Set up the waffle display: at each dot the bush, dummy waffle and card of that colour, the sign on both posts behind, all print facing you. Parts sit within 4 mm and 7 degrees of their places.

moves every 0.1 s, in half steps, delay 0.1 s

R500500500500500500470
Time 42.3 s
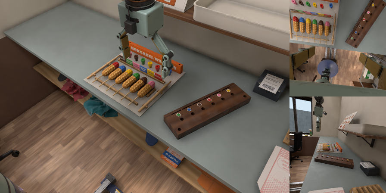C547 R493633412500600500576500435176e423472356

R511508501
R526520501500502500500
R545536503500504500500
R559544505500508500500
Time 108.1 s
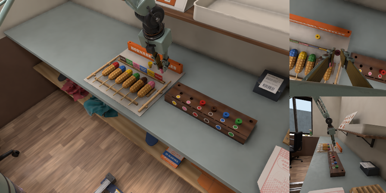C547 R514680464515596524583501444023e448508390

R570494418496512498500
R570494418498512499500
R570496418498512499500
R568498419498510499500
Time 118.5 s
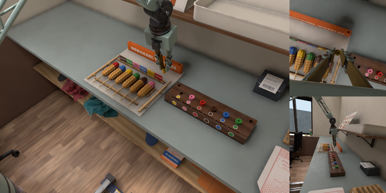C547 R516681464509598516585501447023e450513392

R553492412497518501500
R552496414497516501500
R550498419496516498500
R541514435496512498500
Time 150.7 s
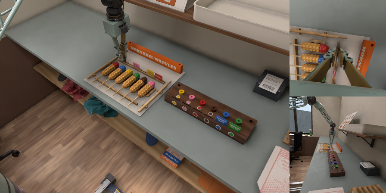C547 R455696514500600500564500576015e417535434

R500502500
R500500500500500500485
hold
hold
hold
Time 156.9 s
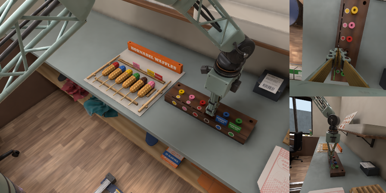C547 R560688400496600504565500576002e482526361

R497510503494500495500
R497512501495500496500
R497508501
R500504500
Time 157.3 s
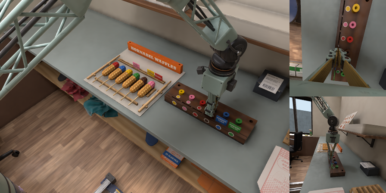C547 R559690401500600500564500576002e481526363

hold
hold
hold
R500500500500500500510
R500500500500500500509
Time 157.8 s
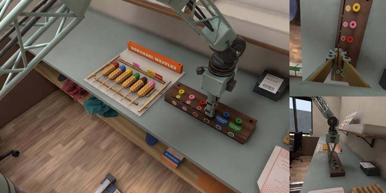C547 R559691401500600500564500576002e481526363

hold
hold
hold
hold
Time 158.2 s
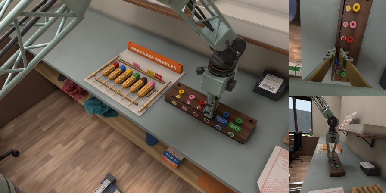C547 R559691401500600500564500576015e481526363

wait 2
R500480500
R497458501
R491444511
R482448525
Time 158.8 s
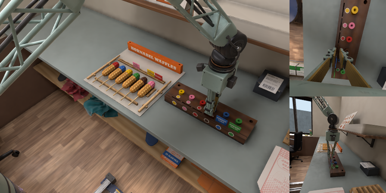C547 R559683401500600501564499576015e478521362

R462464549
R446480570
R436494583
R436502583
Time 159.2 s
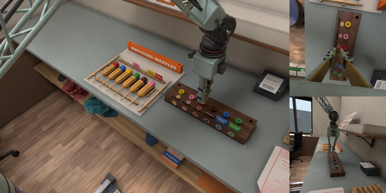C547 R548678415500600500564500576015e471516370

R436504583
R436504583
R436502583
R436502583
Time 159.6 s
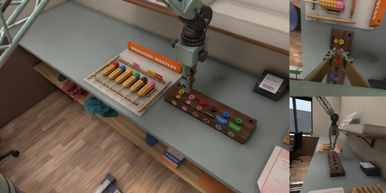C547 R535679433501600499564500576015e463516381

R436502583
R436504583
R437504581
R437504581
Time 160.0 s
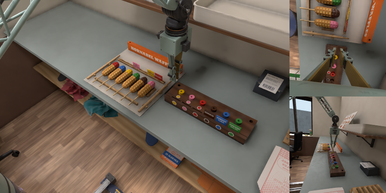C547 R521679451500600499564500576015e455517392

R437506581
R438510577
R451520564
R466530546502500501500
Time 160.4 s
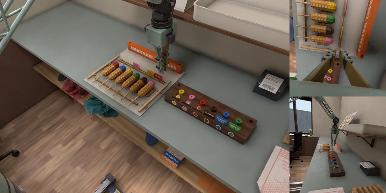C547 R509682468500600499564500576015e448520403

R482534525
R491530509
R500514500
hold
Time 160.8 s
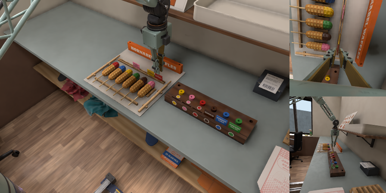C547 R506687471500600499565501576015e447524406

hold
hold
R500516500
R500528500
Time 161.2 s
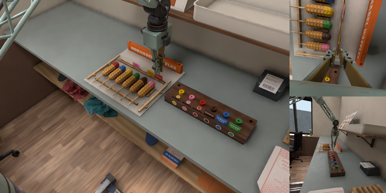C547 R506688471500600500565500576015e448525406

R500536500
R500532500
R500524500
R500516500
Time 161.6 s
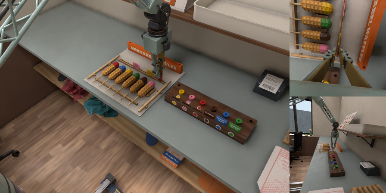C547 R506695471500600500565500576015e449528408

R499508497
R500506500
R500502500
hold
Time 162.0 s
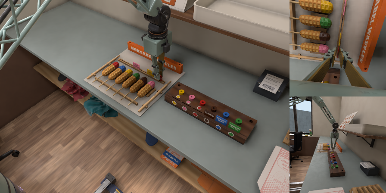C547 R506697471500600500565500576015e450529408

R500500500500500500485
hold
hold
hold
hold
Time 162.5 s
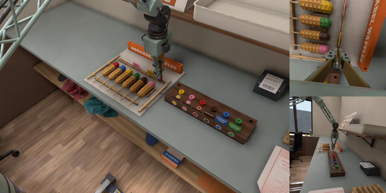C547 R506697471500600500565500576002e450529408

hold
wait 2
R500482500
R500464500
R501444498
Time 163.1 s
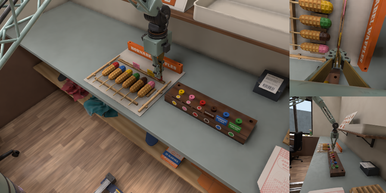C547 R506694471500600500565500576002e449527407

R504436495
R514438478
R530450459
R544470437
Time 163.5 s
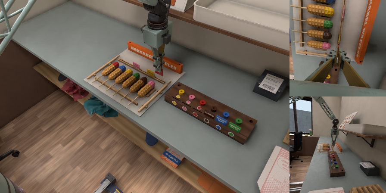C547 R508681468501600500564500576002e448519401

R555482422
R561492415
R561494415
R561492415
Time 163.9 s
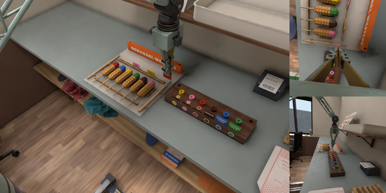C547 R518678453500600501565500576002e453516392

R561492415
R561494415
R558494416
R558492416
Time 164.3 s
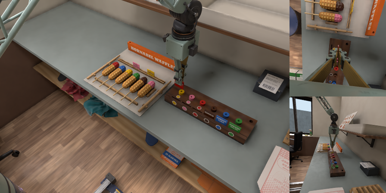C547 R533676433499600501565500576002e462513378

R560494417
R558502421
R549514430
R532532453
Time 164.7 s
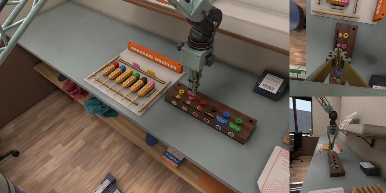C547 R545676415499600501565500576002e470514368

R517544477
R505544494
R501532498
R500516500
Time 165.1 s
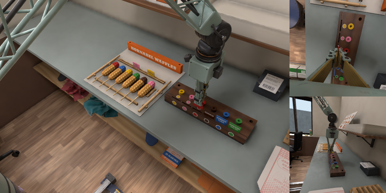C547 R548684410499600500565501576002e474519368

hold
hold
hold
R501506498506500507500
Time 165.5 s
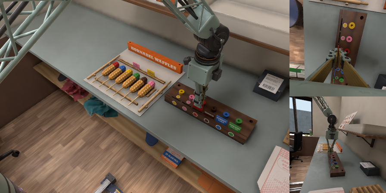C547 R548686410500600500565500576002e474519369

R502512496510500511500
R502512496
R501506498505500504500
R502504501
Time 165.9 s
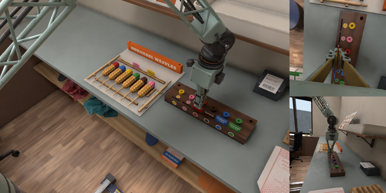C547 R548687409495600505565500576002e477522366

hold
R501504503
R503506503
R502506501
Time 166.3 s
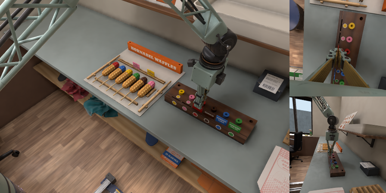C547 R549687410494600504565501576001e477522366

R501506498
R500502500497500497500
R497504501494500493500
R495508502493500492500
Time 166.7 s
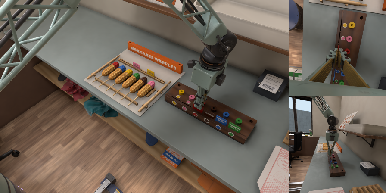C547 R549688409495600504564500576002e477523366

R497510503494500493500
R498510504
R500506500499500497500
R500502500
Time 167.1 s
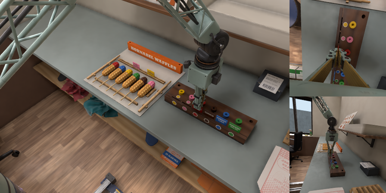C547 R548690410500600500565500576002e475522369

hold
hold
hold
hold
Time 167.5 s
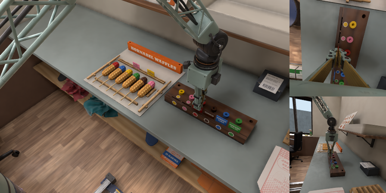C547 R548691410500600500564500576002e475522369

hold
R500500500500500500510
R500500500500500500509
hold
